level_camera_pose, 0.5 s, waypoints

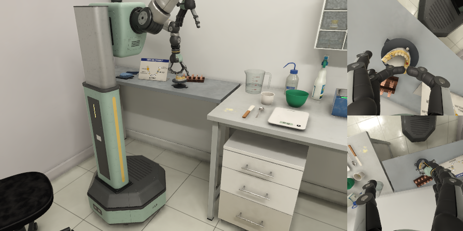R 84 122 1574, 1 100 0, -75 1 66, 126, tips 0 -75 145, 23 74 147, 0 74 147, -23 74 147. L 18 465 1739, 5 100 0, -100 5 -1, 2, tips 0 12 129, 23 -78 145, 0 -7 130, -23 -78 145. Base. Camera 1350, -1 41 91, 100 1 0
R521531644501600500425501566126t500500500i500500500m500500500r500500500 L505616685505600500400505499002t500500500i500500500m500500500r500500500 B500500500

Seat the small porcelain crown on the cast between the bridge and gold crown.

R521531644500600500425500566126 L504617685505600500400505499000t500496497m500508496
